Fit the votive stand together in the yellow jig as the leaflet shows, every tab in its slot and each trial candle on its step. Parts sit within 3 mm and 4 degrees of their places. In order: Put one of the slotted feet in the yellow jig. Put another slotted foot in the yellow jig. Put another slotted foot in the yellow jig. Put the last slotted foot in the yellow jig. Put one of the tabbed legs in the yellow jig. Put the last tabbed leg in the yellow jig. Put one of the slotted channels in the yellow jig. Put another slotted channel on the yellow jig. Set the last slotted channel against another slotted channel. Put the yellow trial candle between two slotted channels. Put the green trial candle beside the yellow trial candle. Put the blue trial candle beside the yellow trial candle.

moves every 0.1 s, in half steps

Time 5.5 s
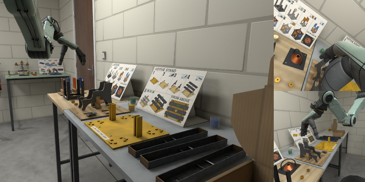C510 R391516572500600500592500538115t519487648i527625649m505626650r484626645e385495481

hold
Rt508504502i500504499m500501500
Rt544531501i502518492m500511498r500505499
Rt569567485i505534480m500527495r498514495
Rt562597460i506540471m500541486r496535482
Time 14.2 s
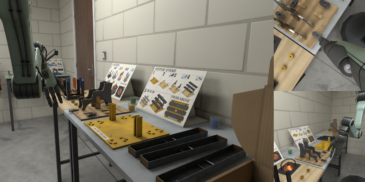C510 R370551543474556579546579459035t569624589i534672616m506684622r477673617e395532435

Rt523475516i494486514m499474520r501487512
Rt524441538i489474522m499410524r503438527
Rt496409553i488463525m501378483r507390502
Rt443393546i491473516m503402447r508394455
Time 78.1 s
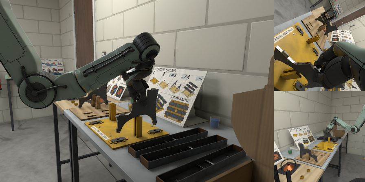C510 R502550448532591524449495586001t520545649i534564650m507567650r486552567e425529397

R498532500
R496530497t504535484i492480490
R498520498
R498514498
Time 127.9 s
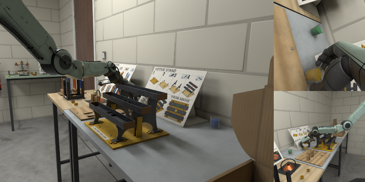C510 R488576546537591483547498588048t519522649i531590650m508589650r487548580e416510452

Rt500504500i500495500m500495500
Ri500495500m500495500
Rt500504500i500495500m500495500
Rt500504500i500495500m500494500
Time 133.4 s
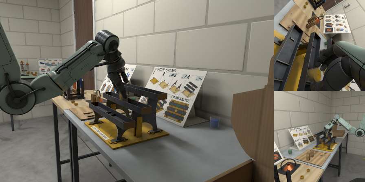C510 R481545471539591510479498598044t520523649i531586650m508587650r487551568e404535402

Ri500509500m500509499r500499506
Rt500497500r500499507
Rr500499506
Rr500499505
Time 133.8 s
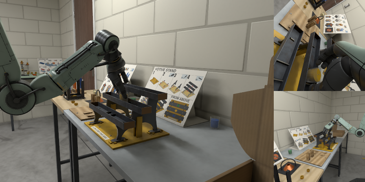C510 R481545471539591510479498598056t520518649i531593650m508594650r487549577e404535402

R500488500
R500468500m500499500r500500502
R496450512
R488438533
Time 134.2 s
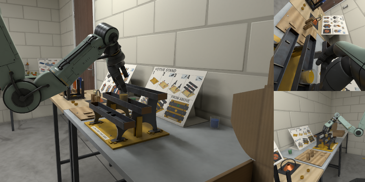C510 R480537472539591510479498598056t520518649i531593650m508594649r487548580e407534403

R478446560
R469470585500500498500
R463490600501500494500
R462502602501500494500
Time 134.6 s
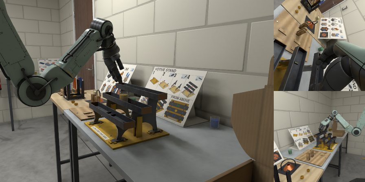C510 R473531492542590510479499598056t520518649i531593650m508593649r487548580e410532413

R464506602503500494500
R466506602503500494500
R468506605503500494500
R470504605505498495500
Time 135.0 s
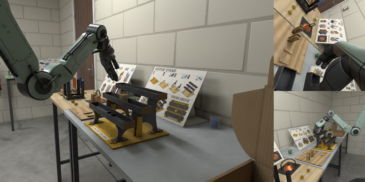C510 R466532515545589510480499598056t520518649i531593650m508593649r487548580e409529423

R472504605505498495500
R474506604503500494500
R475516602503500492500
R477534598503498492500
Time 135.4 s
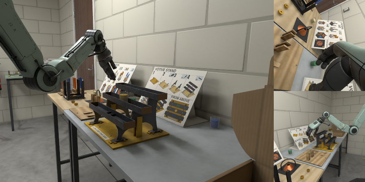C510 R460535538549586511479499598056t520518649i531593650m508593649r487548580e407524435

R481556580503498494500
R486580559505498495500
R491584535505498495500
R496570514
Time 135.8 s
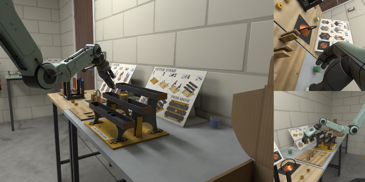C510 R458550550552585512479499598056t520518649i531593650m508593649r487548580e405523439

R498546502502500498500
R500522498502500498500
hold
hold
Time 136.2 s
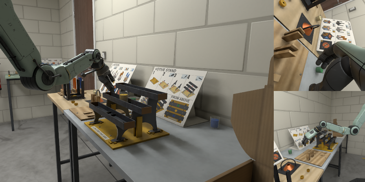C510 R458555550553584513479498598056t520518649i531593650m508593649r487548580e404524438

hold
hold
B503500500
B512500500
B525500500
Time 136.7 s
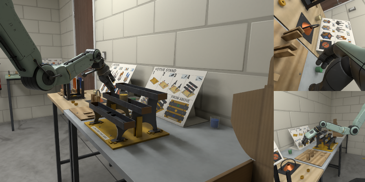C510 R459554551553584513479498598056t520518649i531593650m508593649r487548580e406524438

B537500500
B546500500
B551500499
B551500499
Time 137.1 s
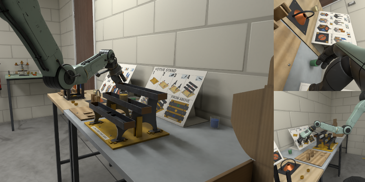C510 R478555558553584513479498598056t520518649i531593650m508593649r487548580e424524446

B548500500
B543500500
B534500500
B522500500
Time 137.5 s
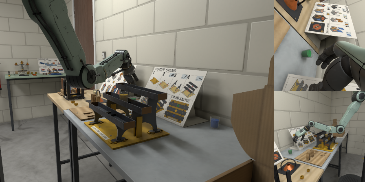C510 R496555565553584513479498598056t520518649i531593650m508593649r487548580e441524453

hold
hold
hold
hold
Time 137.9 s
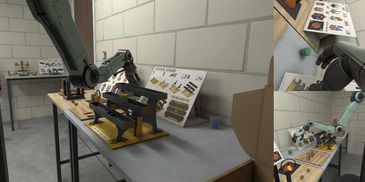C510 R497554566553584513479498598056t520518649i531593650m508593649r487548580e443524454

hold
hold
hold
hold
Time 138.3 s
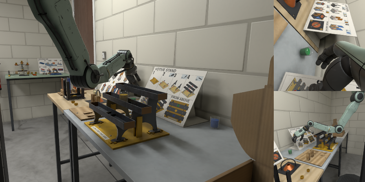C510 R498555566553584513479498598056t520518649i531593650m508593649r487548580e443524454

R494494511
R490496527
R484512548
R477530568500500498500
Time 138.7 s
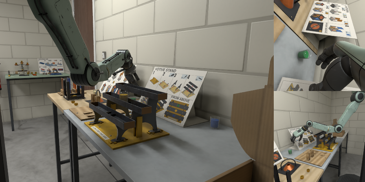C510 R495555572553584513479498598056t520518649i531593650m508593649r487548580e443522458

R476536577501500496500
R478536578503500494500
R481536568503498492500
R487534553503498494500
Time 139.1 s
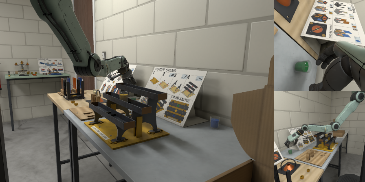C510 R491564588556582512479499598056t520518649i531593650m508593649r487548580e442513471

R494526529
R496516512
R498508502
hold
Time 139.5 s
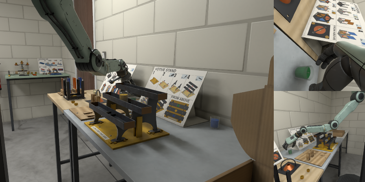C510 R490568593557581513479499598056t520518649i531593650m508593649r487548580e443509475

hold
hold
R496516499
R492530497500500498500
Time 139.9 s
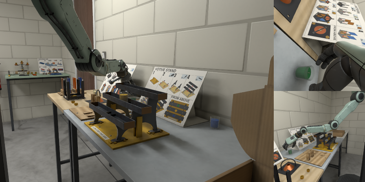C510 R490569593557581514479498598056t520518649i531593650m508593649r487548580e442509474

R494536497
R496534499
R498520500
hold
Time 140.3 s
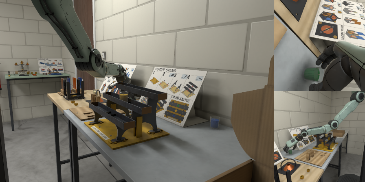C510 R489576592558581514479499598056t520518649i531593650m508593649r487548580e442509475

hold
hold
Rt500504500i500496500m500497500
Rt500505500i500495500m500495500
Rt500505500i500495500
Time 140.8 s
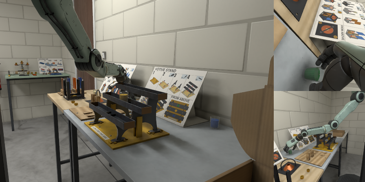C510 R489576592558581514479498598050t520521649i531590650m508591649r487548580e442509475

Rt500504500i500495500m500496500
Rt500504500i500495500m500496500
Rt500504500i500495500m500496500
Rt500504500i500495500m500496500
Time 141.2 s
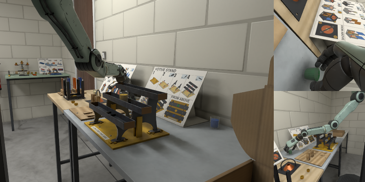C510 R489576592558581514479498598040t520526649i531584650m508586649r487548580e442509475

Rt500504500i500495500m500496500
Rt499500500i500499500m500501500
Rt500505499i499498499m500499499r500500499
Rt501510498i499497499m500497499r500500497
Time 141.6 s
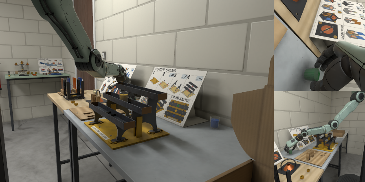C510 R489576592558581514479498598038t519526649i531582650m508585650r487548580e442509475

Rt501512498i499495499m500495499r500500496
R500488500t501511498i499494499
R500470498500502500500t501511498i499493499m499494499r500500497
R501448492502508500500r500500497
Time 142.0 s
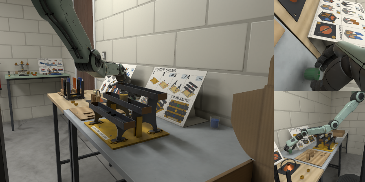C510 R489573592558581513479498598036t520528649i531582650m508584650r487548576e442510474

R502426482500514500500t501511498r500500497
R504418468500518500500r500501497
R506424452500520500500r500501497
R506434438498522500500
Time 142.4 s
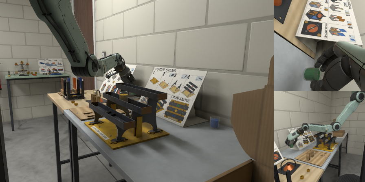C510 R490557585558581507491497600035t520528649i531582650m508583650r487549572e439515468

R510440425498524500500r500501497
R513446415498526498500
R514454407498528498500
R515460403498530500500r500501498
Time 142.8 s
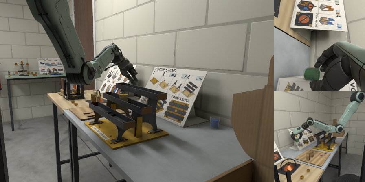C510 R492544566559581497510497599035t520528649i531582650m508583650r487550569e437523459

R515466401498530500500
R515470401496530499500
R513470399496530499500
R513470399498532500500
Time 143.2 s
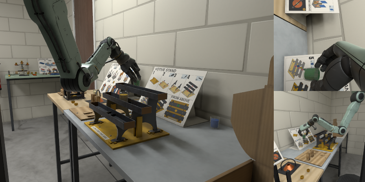C510 R495537543557581484531497595035t520528649i531582650m508583650r487551567e434528449

R513470399498532500500
R511470401496530499500
R509468400496528499500
R507468400496528499500t500512497r500501500
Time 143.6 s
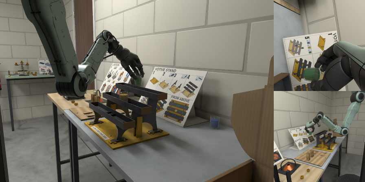C510 R497530521552581472551497586035t520528649i531582650m508583650r487551567e433531442

R505468400498528500500
R501466399498528500500
R497468397496526499500
R497472401496524499500
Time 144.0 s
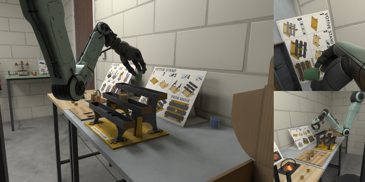C510 R497523498545581463567497574035t519528648i531582650m508584650r487552567e432534435

R496490409496518499500
R496508421498512500500
R498518451498508502500
R500520482
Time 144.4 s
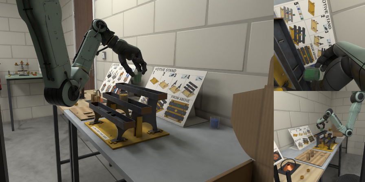C510 R496524481541581458574497568035t519528648i531582650m508584650r487552567e430536426

R500514498
hold
hold
hold
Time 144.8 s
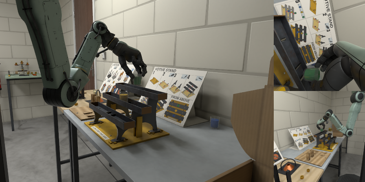C510 R496525481541581457574498567035t519528648i531582650m508584650r487552567e429537425

R502500500
R504504503
R503506504t500511498
R503508504
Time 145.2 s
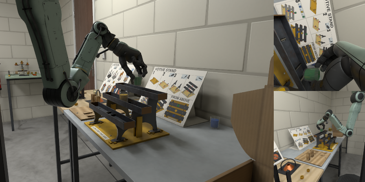C510 R496526481541581457574498567035t519528648i531582650m508584650r487552567e429537425

R502520502
R500532500
R500534500
R500526500
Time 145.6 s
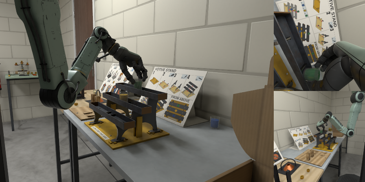C510 R497532482541581457574498567035t519528648i530582650m508583650r487552567e428537421

R498514500
hold
hold
hold
R500500502
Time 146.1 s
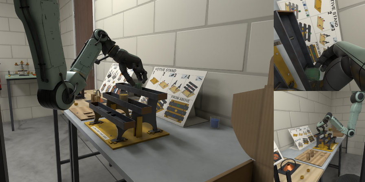C510 R497534482541581457574498567035t519528648i530582650m508583650r487552567e427537420

R498498502
R498500502
hold
R500502500
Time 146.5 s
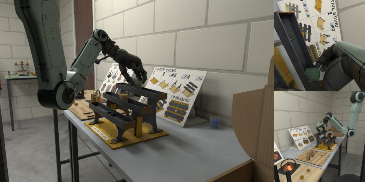C510 R496534482541581457574498567035t519528648i530582650m508583650r487552567e427537420

hold
hold
Rt501508499i500495499m500496499
Rt500503500i500498500m500499500
Rt500499500i500501500m500501500
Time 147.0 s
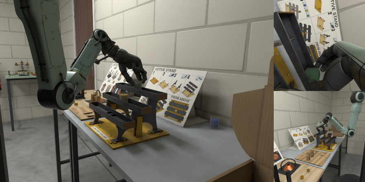C510 R496534482541581457574498567036t519527649i531582650m508583650r487552567e427537420

hold
Ri500502500m500501500
Rt500499500m500501500
Rt500497500i500503500m500503500
Rt501493500i500508500m500507500r500498503
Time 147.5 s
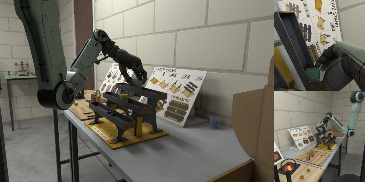C510 R496534482541581457574498567042t518524649i531585650m508586650r487552567e427537420

Rt501492500i500510500m500508500r500497507
Rt501495500r500497508
Rr500498508
Rr500500506
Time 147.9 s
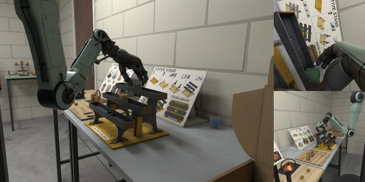C510 R496534482541581457574498567056t519518649i531594650m508594650r487548577e427537420

R500496500m501500500r500500504
R500480500
R504462499502502500500
R523452497505508505500
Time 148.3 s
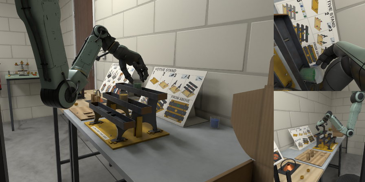C510 R497528482540581458575498566056t519518649i531594650m509594650r487548579e428537423

R547454494511514509500
R574474492517520512500
R592494488518522515500
R595508486521524513500
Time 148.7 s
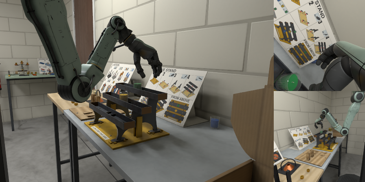C510 R514524480525590463584499554056t519518649i531594650m509594650r487548579e439533432

R588514487523524511500
R584516489523524511500
R582518489523524509500
R582520491525524507500
